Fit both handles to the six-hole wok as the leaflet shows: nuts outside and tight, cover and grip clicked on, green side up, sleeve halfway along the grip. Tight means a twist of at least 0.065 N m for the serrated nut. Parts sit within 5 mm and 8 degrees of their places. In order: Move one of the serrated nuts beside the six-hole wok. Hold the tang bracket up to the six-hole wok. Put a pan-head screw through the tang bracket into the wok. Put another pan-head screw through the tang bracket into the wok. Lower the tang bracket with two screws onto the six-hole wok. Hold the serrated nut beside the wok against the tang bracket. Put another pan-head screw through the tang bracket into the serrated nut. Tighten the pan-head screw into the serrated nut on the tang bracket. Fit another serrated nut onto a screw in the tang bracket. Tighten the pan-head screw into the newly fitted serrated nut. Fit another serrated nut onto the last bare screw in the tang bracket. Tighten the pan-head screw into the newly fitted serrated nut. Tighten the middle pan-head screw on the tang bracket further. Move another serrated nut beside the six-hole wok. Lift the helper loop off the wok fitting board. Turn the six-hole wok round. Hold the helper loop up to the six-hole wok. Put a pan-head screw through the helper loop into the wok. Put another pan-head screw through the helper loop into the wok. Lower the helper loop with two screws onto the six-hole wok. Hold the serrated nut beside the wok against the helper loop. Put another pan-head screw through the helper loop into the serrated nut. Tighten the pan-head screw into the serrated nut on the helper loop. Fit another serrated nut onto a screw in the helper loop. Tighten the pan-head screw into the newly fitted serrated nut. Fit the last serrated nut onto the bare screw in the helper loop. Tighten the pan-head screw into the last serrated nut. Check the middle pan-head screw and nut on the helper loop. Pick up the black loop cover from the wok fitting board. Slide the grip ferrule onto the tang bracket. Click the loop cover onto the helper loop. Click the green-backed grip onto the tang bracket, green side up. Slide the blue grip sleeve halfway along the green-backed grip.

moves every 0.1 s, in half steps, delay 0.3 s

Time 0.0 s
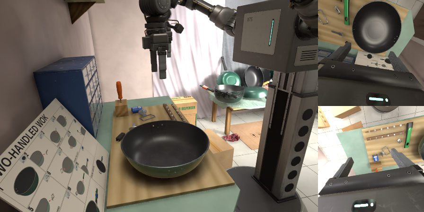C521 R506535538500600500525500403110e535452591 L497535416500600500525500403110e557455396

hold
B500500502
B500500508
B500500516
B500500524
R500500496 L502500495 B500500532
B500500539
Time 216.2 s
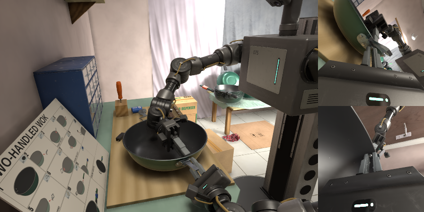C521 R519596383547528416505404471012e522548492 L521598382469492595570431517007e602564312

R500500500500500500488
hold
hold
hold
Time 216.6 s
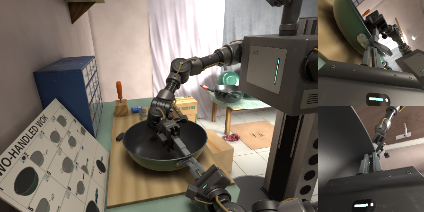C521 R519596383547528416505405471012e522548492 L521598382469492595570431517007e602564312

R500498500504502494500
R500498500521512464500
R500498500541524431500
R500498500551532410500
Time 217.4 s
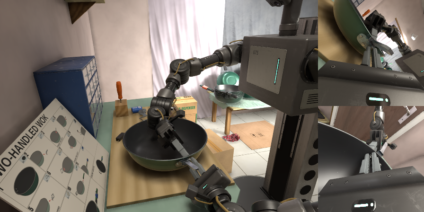C521 R519597383547528417455426449008e522549493 L521598382469492595570431517007e602564312

R500498500554532407500
R500498500554532407500
R500498500554534407500
R500498500554534407500
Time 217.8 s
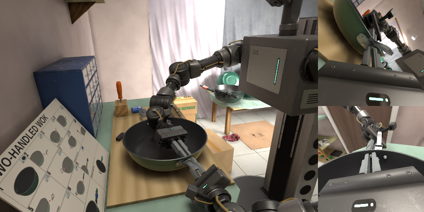C521 R519597383547529417417484447008e522553495 L521598382469492595570431517007e602564312

R499498498554532407500
R499498498555532404500
R501496497555534404500
R500498500555534404500
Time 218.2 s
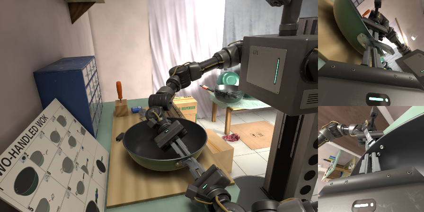C521 R519597383547529417426564480008e523556496 L521598382469492595570431517007e602564312

R500498500551530410500
R500498500533520443500
hold
hold
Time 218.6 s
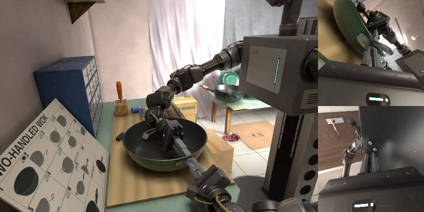C521 R519597383547528417483596523008e524560494 L521598382469492595570431517007e602564312

hold
R500498500498500501510
R500498500500500500504
hold
hold
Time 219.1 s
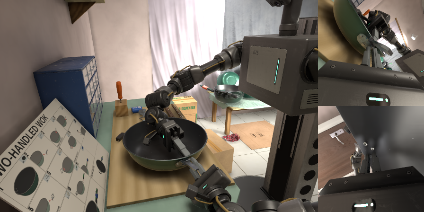C521 R519597383547529417501594533008e525561493 L521598382469492595570431517007e602564312

R499500503
R496498506
R496498506487494519500
R497498503466480555500
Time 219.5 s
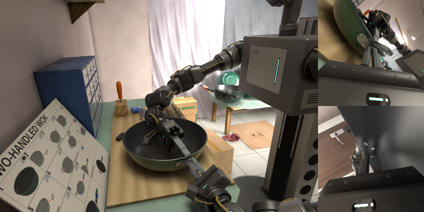C521 R519596383547529417501594533012e525561493 L521598382469492595570431517007e602564312

R501500502450470583500
R501500502445468591500
R501500502446470593500
R500498500446470593500
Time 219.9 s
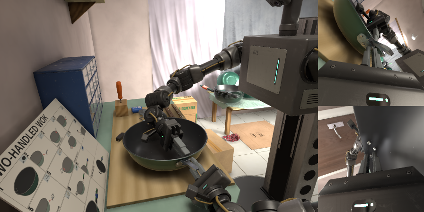C521 R518596384547528417475595518012e524560494 L521598382469492595570431517007e602564312

R500500500444468594500
R500500500443466595500
R501500502444468594500
R501498502444468594500
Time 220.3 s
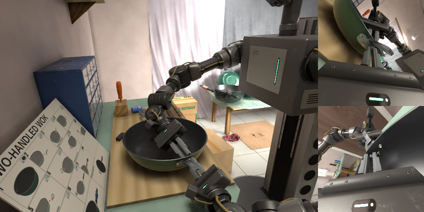C521 R518596384547529416422558476012e522556497 L521598382469492595570431517007e602564312

R501500502446468593500
R500500500444468594500
R500500500444468594500
R500498500444468594500
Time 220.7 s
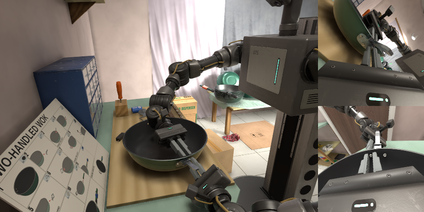C521 R518596384547528416416485448012e521553497 L521598382469492595570431517007e602564312

R500498500444468594500
R500500500444468594500
R502500499457474573500
R503502497478486539500
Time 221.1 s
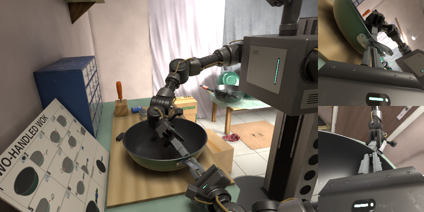C521 R518596384547528416462421452012e521549495 L521598382469492595570431517007e602564312

R504502494493496510500
hold
hold
hold
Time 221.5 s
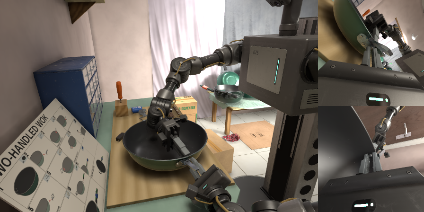C521 R518596384547528417505405471012e522547492 L521598382469492595570431517007e602564312

hold
R501500502500500500488
hold
hold
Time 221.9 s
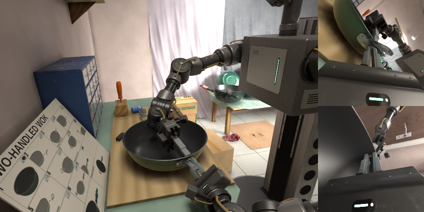C521 R519596383547528416505404471012e522548491 L521598382469492595570431517007e602564312

hold
hold
hold
hold
hold
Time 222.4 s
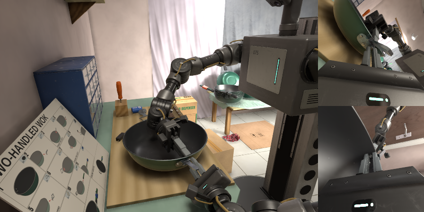C521 R519596383547528417505404471012e522548491 L521598382469492595570431517007e602564312

R500498500504502494500
R500498500523514463500
R500498500542524428500
R500498500553532409500
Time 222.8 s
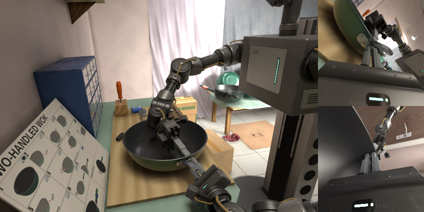C521 R519597383547528417505405470007e522548491 L521598382469492595570431517007e602564312

R500498500553532405500
R500498500554532407500
R500498500554532407500
R500498500556534406500
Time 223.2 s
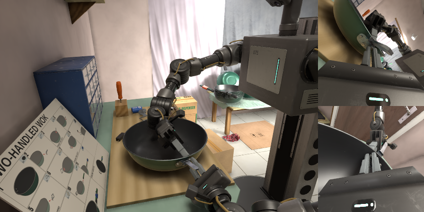C521 R519597383547529417455427449007e522549493 L521598382469492595570431517007e602564312

R500498500555534404500
R500498500553534405500
R500498500554532407500
R499498498554532407500
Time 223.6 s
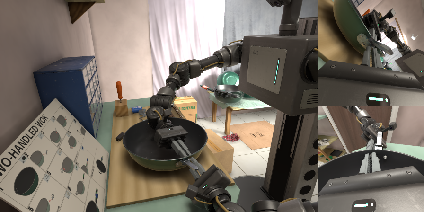C521 R519597383547529417414493449007e522552495 L521598382469492595570431517007e602564312

R499498498556532406500
R499498498554534407500
R499498498554534407500
R500498500553532405500
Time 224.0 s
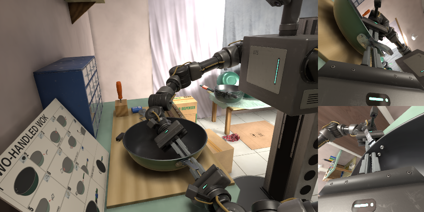C521 R519597383547529417426564480007e523556496 L521598382469492595570431517007e602564312

R500498500550530413500e513520481
R499498498533520443500
hold
hold
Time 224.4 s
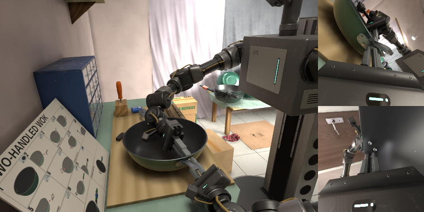C521 R519597383548529417483596523007e524560494 L521598382469492595570431517007e602564312

hold
R499498498498500501510
R499498498498500501505
hold
hold
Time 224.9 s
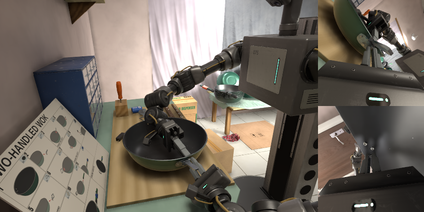C521 R519597383548529417502594534007e526561492 L521598382469492595570431517007e602564312

hold
hold
R499500503
R499498507
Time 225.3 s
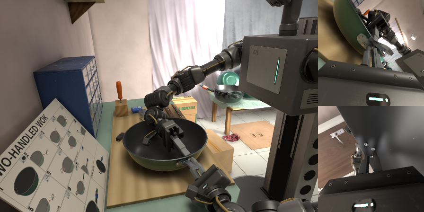C521 R519596383547528417502594533012e526561492 L521598382469492595570431517007e602564312

R497498508488494521500
R498498505468482555500
R498498501452472582500
R500498500444468594500
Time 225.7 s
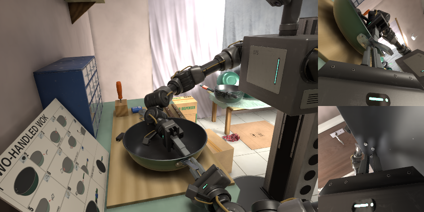C521 R519596383547528417501594533012e525561492 L521598382469492595570431517007e602564312

R500500500443468595500
R499500503444468594500
R498500501446468593500
R500500500444468594500
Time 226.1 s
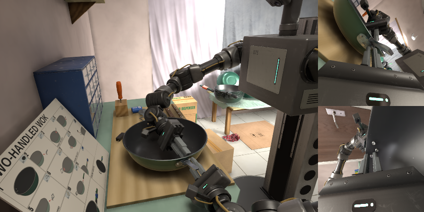C521 R518596384547528417452588503012e524559495 L521598382469492595570431517007e602564312

R502500499444468594500
R501500502444468594500
R500498500446468593500
R500500500445468591500
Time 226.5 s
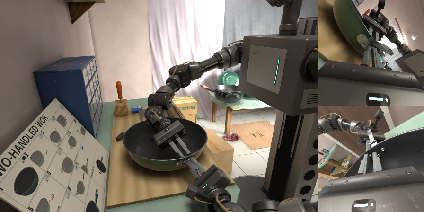C521 R518596384547528417413532462012e522555496 L521598382469492595570431517007e602564312

R500498500444468594500
R501500502444468592500
R501498502444468594500
R500500500446468593500
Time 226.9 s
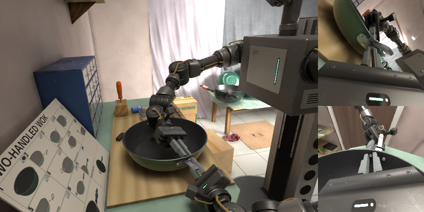C521 R518596384547529417428457445012e521551496 L521598382469492595570431517007e602564312

R501500497457476573500
R504502494477486537500
hold
R505502496500500500500
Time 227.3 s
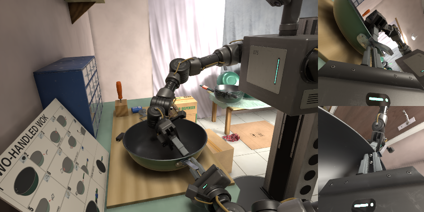C521 R518596384547528417487409462012e522548494 L521598382469492595570431517007e602564312

hold
hold
hold
R500500500500500500488
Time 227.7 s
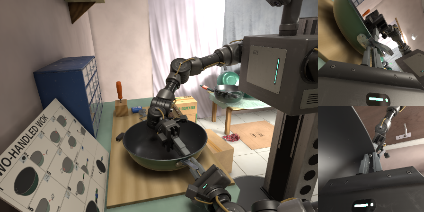C521 R519596383548528417505405471012e522548492 L521598382470492595570431517007e602564312

hold
hold
hold
R500498500510508480500
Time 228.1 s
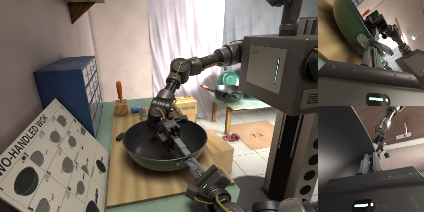C521 R519597383547528417505405470009e522548492 L521598382469492595570431517007e602564312

R500498500531520444500
R500498500547528416500
R500498500554532407500
R500496500554532407500
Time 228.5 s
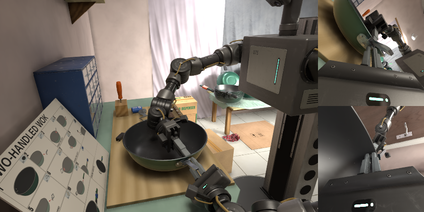C521 R519597383547528416500405468007e522548492 L521598382469492595570431517007e602564312

R500496500555532404500
R500496500555534404500
R499498498554534407500
R500498500554532407500
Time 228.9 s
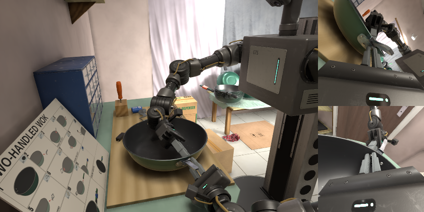C521 R519597383547529417441440446007e522551495 L521598382469492595570431517007e602564312

R500498500554532407500
R499498498554532407500
R499498498555534404500
R499498498554534407500
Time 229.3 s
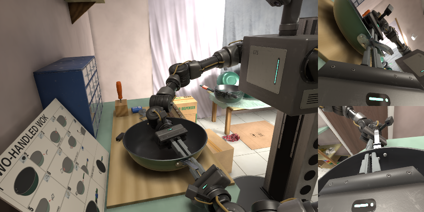C521 R519597383547529417412513454007e522554496 L521598382469492595570431517007e602564312

R499498498555534404500
R500498500556532406500
R500498500556532406500
R500498500543526425500
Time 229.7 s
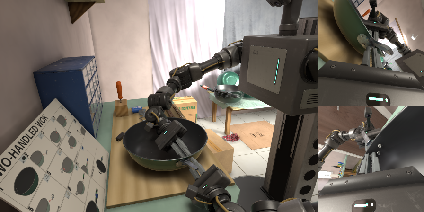C521 R519597383547529417437577491007e523558495 L521598382469492595570431517007e602564312

R500498500521514459500
hold
hold
hold
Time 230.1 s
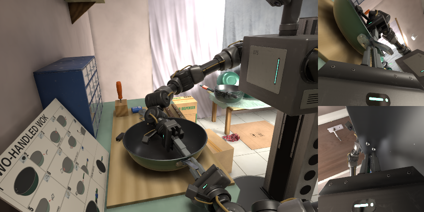C521 R519597383547529417496595531007e525561493 L521598382469492595570431517007e602564312

hold
hold
R499496498
hold
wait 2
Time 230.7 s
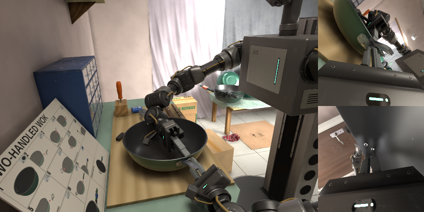C521 R519597383547529417501594533007e525561492 L521598382469492595570431517007e602564312

R500496500500500500510
R500496500500500500505
hold
hold
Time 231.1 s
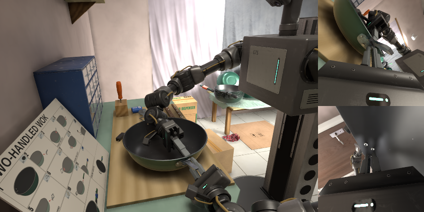C521 R519597383547529417501594533007e525561492 L521598382469492595570431517007e602564312

hold
R498498505
R496498506487494519500
R496498506466482555500
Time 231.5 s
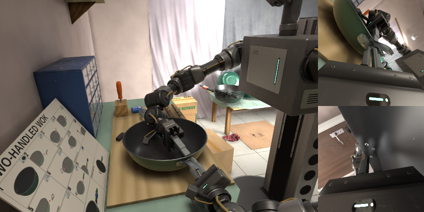C521 R519596383547529417501594533012e525561492 L521598382469492595570431517007e602564312

R499498503452472582500 L498500501
R500500500445468591500
R502500499444468594500
R498502501444468594500
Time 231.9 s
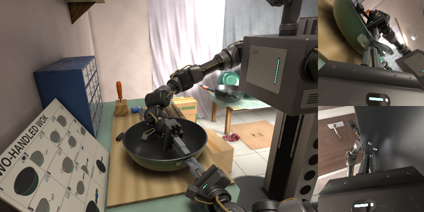C521 R518596384547528416476595519012e525560494 L521598382469492595570431517007e602564312

R499500503444468594500
R498500501444468594500
R500500500445468591500
R500500500444468594500
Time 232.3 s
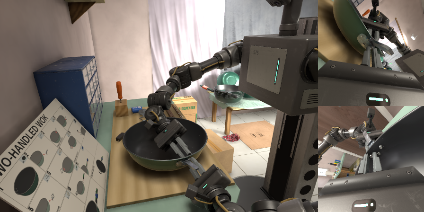C521 R518596384547528417422558475012e523557496 L521598382470492595570431517007e602564312

R501500502444468594500
R501500502444468594500
R500500500444468594500
R500500500444468594500
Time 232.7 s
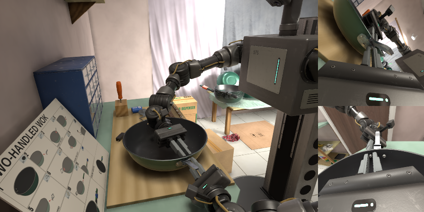C521 R518596384547528417416485447012e522553496 L521598382470492595570431517007e602564312

R500500500444468594500
R500500500444468594500
R501500497457474573500
R502502495477486537500
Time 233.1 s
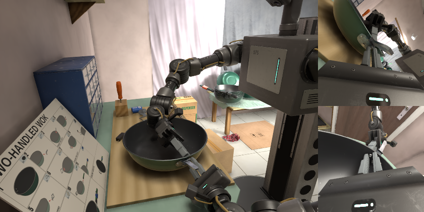C521 R518596384547528417461422452012e521549495 L521598382470492595570431517007e602564312

R504502494493496510500
hold
hold
hold
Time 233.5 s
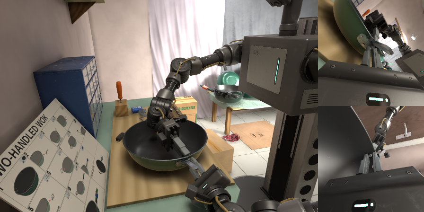C521 R518596384548528417504405470012e522548492 L521598382470492595570431517007e602564312

R503502497501500497488
hold
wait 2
R505498496500502500500
hold
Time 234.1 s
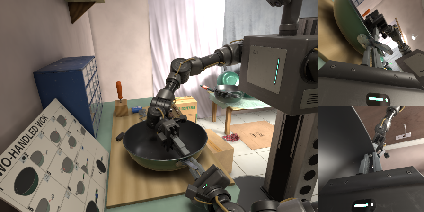C521 R518596384548528417505405471010e522548492 L521598382469492595570431517007e602564312

R505498496512508479500
R505498496533518443500
R505498496549528416500
R505500497553532405500
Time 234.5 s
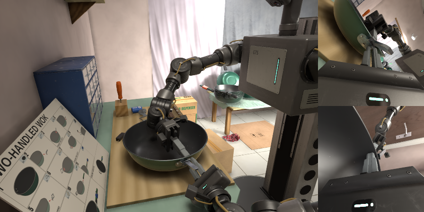C521 R518596384547528416505405471000e522548492 L521598382469492595570431517007e602564312

R505500497556532401500
R505500497557532403500
R505500497557532403500
R505500497555534404500
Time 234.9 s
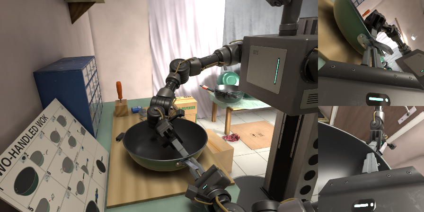C521 R518596383547528416456426450000e522550494 L521598382469492595570431517007e602564312

R505500497555532404500
R505500497557532403500
R505498496557532403500
R503500497555532404500
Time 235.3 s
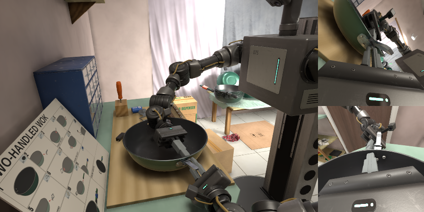C521 R518596383547528416417483447000e522553496 L521598382469492595571431517007e602564312

R503500497555532404500
R504500498555532404500
R505498497557532403500
R504500498557532403500
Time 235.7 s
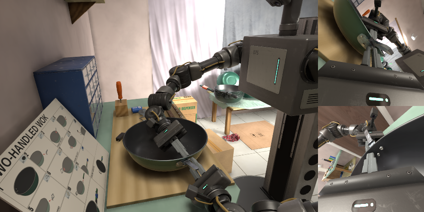C521 R518596383547528416426564480000e523557496 L521598382470492595570431517007e602564312

R504500498543524427500
R504500498522514461500
hold
hold
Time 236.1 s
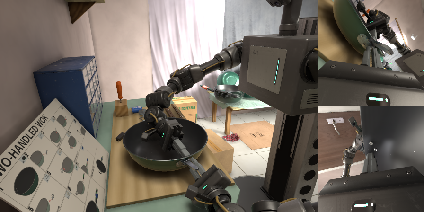C521 R518596383547528417483596523000e525560493 L521598382470492595570431517007e602564312

R504500498500498500500
hold
hold
R503500497499500503512
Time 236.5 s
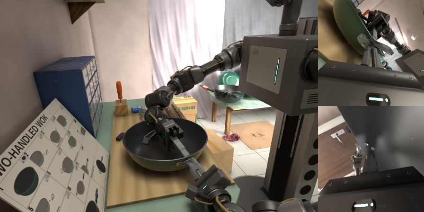C521 R518596383547528416502594533000e525561493 L521598382470492595570431517007e602564312

hold
hold
R502504499500498500500
hold
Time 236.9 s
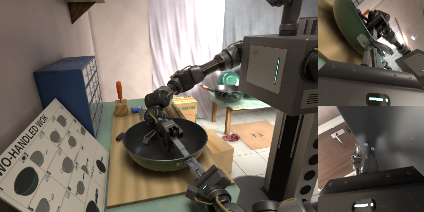C521 R518596383547528416502594533000e525561493 L521598382470492595570431517007e602564312

hold
R499502503
R500502504487492524500
R499500503464480561500
